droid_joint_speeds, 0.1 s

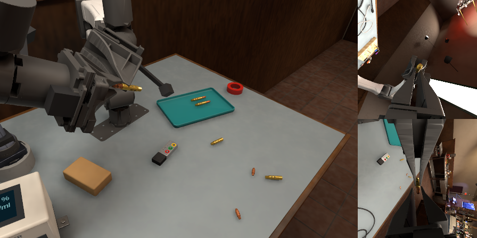R joints 49 2 89 29 71 79, 287 113 306, 28 84 -47, 14 45 88, 18. L joints 25 -63 154 -9 63 -55, 286 142 294, 60 -79 14, 34 40 85, 9. Camera 584 -111 527, -46 64 -62, 79 62 5

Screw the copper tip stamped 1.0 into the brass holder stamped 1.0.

[0.04, 0.01, -0.10, -0.20, -0.09, -2.02, 0.75, 0.00, 0.00, 0.00, 0.00, 0.00, 0.00, 0.94]
